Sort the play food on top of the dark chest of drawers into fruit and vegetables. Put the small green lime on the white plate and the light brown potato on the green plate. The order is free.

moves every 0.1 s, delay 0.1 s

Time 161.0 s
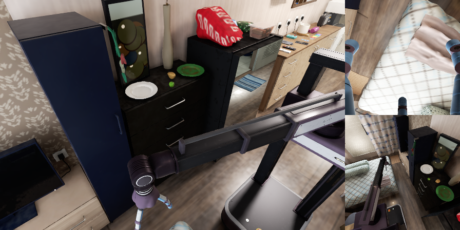C539 R479681336500600500564500423142t500418647i571541647m429541647e502619345

hold
R500498500
R500492500e500492500
R500484500e500484500
R500475500e500477500
R500466500e500472500
R500463500e500469500
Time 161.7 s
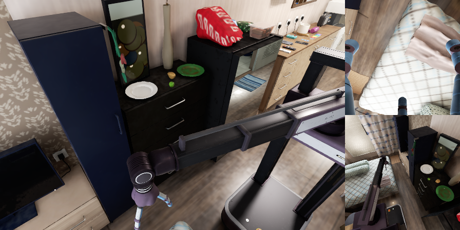C539 R479676336500600500564500423142t500418647i571541647m429541647e502615345

R500462500e500469500
R500462500e500469500
R500462500e500469500
R500462500e500469500
R500462500e500469500
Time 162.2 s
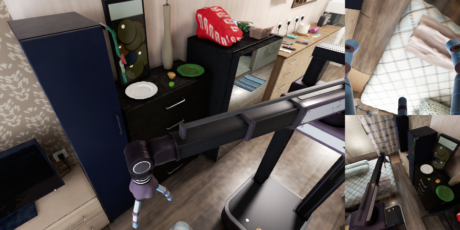C539 R479663336500600500564500423142t500418647i571541647m429541647e502603345

R500463500e500469500
R500468500e500469500
R500476500e500476500
hold
hold
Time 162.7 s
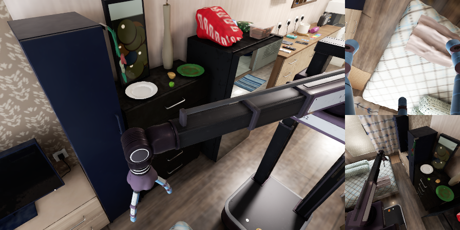C539 R479652336500600500564500423142t500418647i571541647m429541647e502591345

hold
hold
R501500508t500502500i498499500m502499500
R502500518500501500500t500508500i493496500m507496500
R503500534t500512500i490494500m510494500
R505500547500502500500t500511500i491495500m509495500
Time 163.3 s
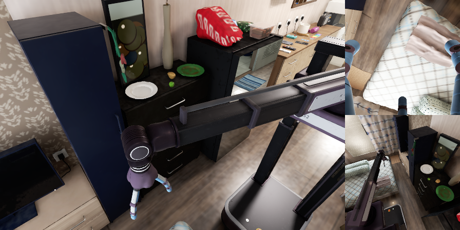C539 R479651337500600500564500423142t500420647i569540647m431540647e502590347

R506500560500503500500t500508500i491495500m509495500
R507500568500503500500t500506500i491495500m509495500
R507500572500503500500t500505500i491495500m509495500
R508500574500503500500t500505500i491495500m509495500
R508500575500504500500t500506500i491495500m509495500
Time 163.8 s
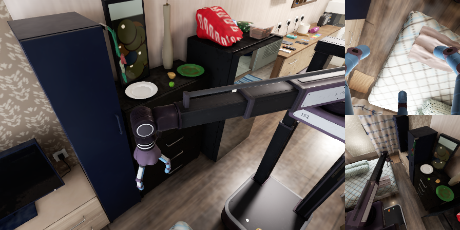C539 R481651360500600500561500421109t500436647i553531647m447531647e505590367

R508500575501504500500t500508500i491494500m509494500
R508500575501504500500t500508500i491494500m510494500
R508500575501503500500t500508500i490494500m510494500
R508500575500503500500t500508500i491495500m509495500
R508500575500503500500t500508500i495498500m505498500
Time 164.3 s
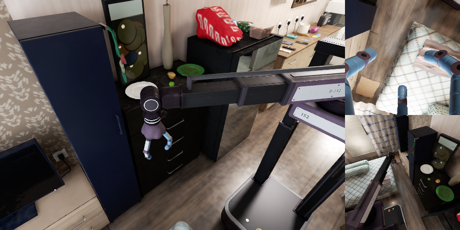C539 R484651389500600500557500418080t500447647i540523647m461522647e509590392

R508500575500504500500t500509500i497498500m503498500
R507500575t500502499i496498499m504498499
R507500575501504500500t500509498i486492496m514492496
R508500575501503500500t500504500i499500500m500500499
R508500575501504500500t500504501i503502501m497502501
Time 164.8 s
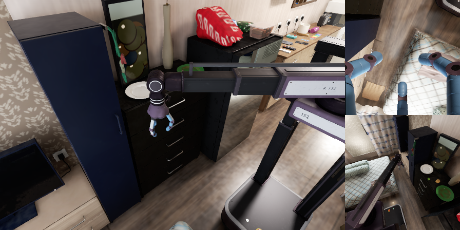C539 R486651418500600499554499416060t500457646i531518646m470518646e512590418

R508500575t500501501
R508500575500503500500
R508500575500503500500
R508500575500504500500
R508500575501504500500
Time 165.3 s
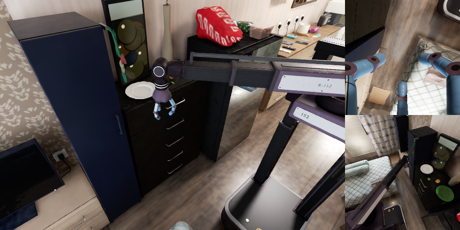C539 R489651447500600499550500413061t500461647i533519647m467519647e514590443

R508500575501504500500
R507500575
R507500575500503500500
R508500575500503500500
R508500575500504500500
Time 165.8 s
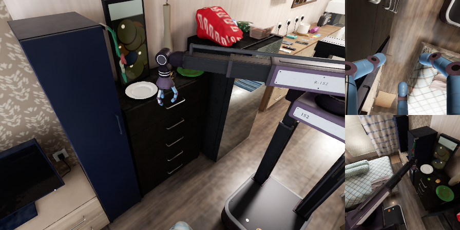C539 R492651476500600500546500411061t500461647i533519647m467519647e516590468

R508500575501504500500
R508500575501504500500
R508500575
R508500575500503499500
R508500574500503499500
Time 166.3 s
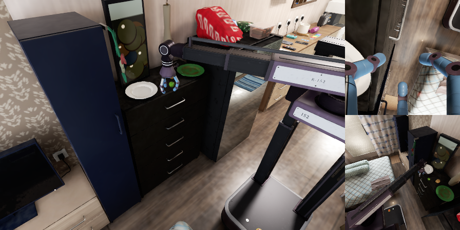C539 R494651505500600500541500409061t500461647i533519647m467519647e517590494

R507500568500503500500
R506500560501503500500
R505500547
R504500534501502500500
R502500521
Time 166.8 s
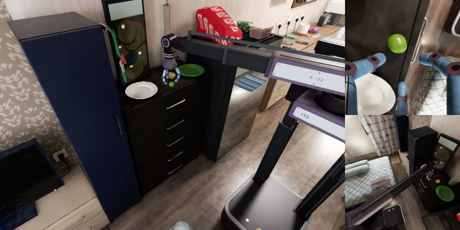C539 R497651529500600499538499408061t500461647i533519647m467519647e518590517

hold
hold
hold
hold
R504500501
R507500502
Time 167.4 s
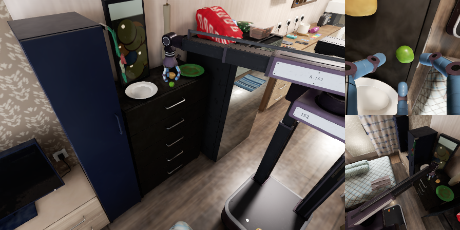C539 R497651536500600500537500407061t500461647i533519647m467519647e518590521

R508500502
hold
hold
hold
hold
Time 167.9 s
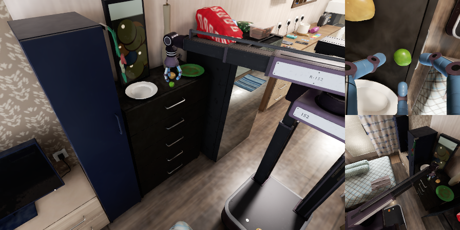C539 R499651536500600500537500407061t500461647i533519647m467519647e520590522

R500502500
R500509500e500509500
R500518499e500518500
R500527499e500525500
R500532500e500529500
R500531500e500531501
